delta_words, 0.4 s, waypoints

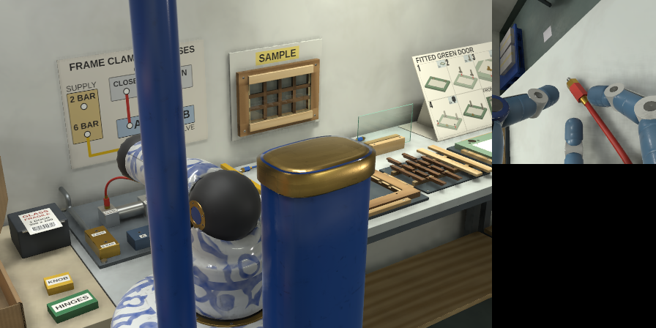R -48 752 1382, 71 57 -41, -49 82 29, 31, tips 0 -24 146, 20 11 146, -20 11 146. Base. Camera 1587, -1 38 92, 100 2 0

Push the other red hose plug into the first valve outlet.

R right 8 down 9 near 5 cw 1 close 3t500502500i498498500m503498500 B500500500
